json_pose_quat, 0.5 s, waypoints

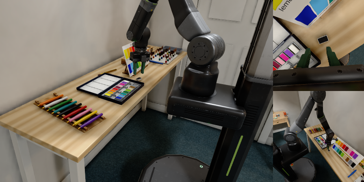R 400 -221 61, 1 0 -100, -69 -73 0, 41. Base. Camera 98 857 497, 24 -86 -45, -95 -31 7
{"arm": {"position": [0.400, -0.221, 0.061], "rotation": [0.000, -0.929, 0.370, -0.004], "gripper": 0.041}, "base": [0.000, 0.000, 0.000]}

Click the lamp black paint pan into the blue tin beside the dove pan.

{"arm": {"position": [0.401, -0.245, 0.042], "rotation": [0.003, -0.973, 0.232, 0.000]}}
